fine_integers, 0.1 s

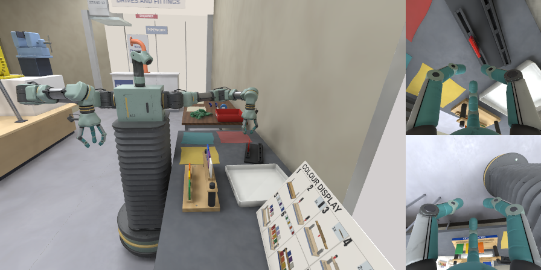R 400 -149 229, 0 1 -100, -79 61 0, 44, tips 0 -30 146, 26 15 147, -26 15 146. L 109 683 169, 0 -1 -100, 29 96 -1, 33, tips 0 25 147, 22 -12 146, -21 -12 147. Base. Camera 1294 307 617, -93 7 -37, 7 100 1
40042,-14933,22942,-13775,28168,116,4378,0,-3023,14634,2557,1471,14661,-2603,1479,14608,10893,68258,16904,4644,31059,-93,3344,0,2492,14676,2158,-1219,14643,-2117,-1224,14682,0,0,0

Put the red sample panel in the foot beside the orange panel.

40038,-14931,22964,-13777,28173,102,4408,0,-2997,14614,2550,1490,14657,-2703,1552,14621,8975,70405,13037,4893,31095,36,3311,0,2499,14674,2137,-1198,14720,-2131,-1220,14678,-1,2,-2
